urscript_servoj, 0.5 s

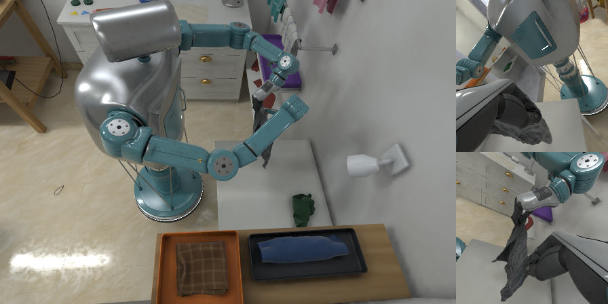R joints 84 4 -55 64 77 -92 -23, 532 15 328, -14 -17 -98, 19 96 -19, 0, tips 14 41 124, 20 49 125, 4 46 125. L joints 85 36 -74 81 119 -94 -83, 461 147 290, -3 -4 -100, 64 76 -5, 0, tips 14 -40 125, 20 -50 125, 4 -47 126. Torso joints 299. Base. Camera 389 -573 1079, -2 51 -86, 98 16 8
servoj([1.4631, 0.0707, -0.9535, 1.1195, 1.3462, -1.6072, -0.4064]) # right
rq_move(255) # right
set_thumb([0.014, 0.041, 0.124]) # right
set_index([0.020, 0.049, 0.125]) # right
set_middle([0.004, 0.046, 0.125]) # right
servoj([1.4879, 0.6199, -1.2841, 1.4114, 2.0694, -1.6338, -1.4492]) # left
rq_move(255) # left
set_thumb([0.014, -0.040, 0.125]) # left
set_index([0.020, -0.050, 0.125]) # left
set_middle([0.004, -0.047, 0.126]) # left
set_torso([0.299])
set_base([0.000, 0.000, 0.0000])

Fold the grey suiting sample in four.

servoj([1.5218, 0.0647, -0.9843, 1.1790, 1.3219, -1.6666, -0.4400]) # right
set_thumb([0.017, 0.058, 0.117]) # right
set_index([0.020, 0.037, 0.120]) # right
set_middle([0.005, 0.041, 0.122]) # right
servoj([1.4660, 0.6400, -1.2890, 1.4372, 2.0362, -1.5885, -1.4245]) # left
set_thumb([0.017, -0.060, 0.117]) # left
set_index([0.020, -0.038, 0.121]) # left
set_middle([0.005, -0.041, 0.122]) # left
set_base([0.000, 0.000, -0.0003])
